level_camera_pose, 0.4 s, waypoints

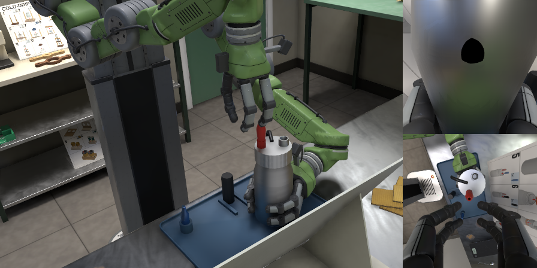R 52 380 699, 0 100 -2, 38 -2 -92, 28, tips 18 -22 146, 18 22 146, -18 22 147, -18 -22 147. L 70 589 683, -74 13 -66, -67 0 74, 41, tips 18 31 144, 18 -26 144, -18 -25 144, -18 27 144. Base. Camera 638, -5 50 86, 100 9 0
R513595425500600498538498408028t500500500i500500500m500500500r500500500 L518647421426513434433500574041t500500500i500500500m500500500r500500500 B500500500

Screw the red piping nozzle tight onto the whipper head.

R500594418505599490582490444029 L518647421426514434433500574107t500531503i500463503m500466503r500532503
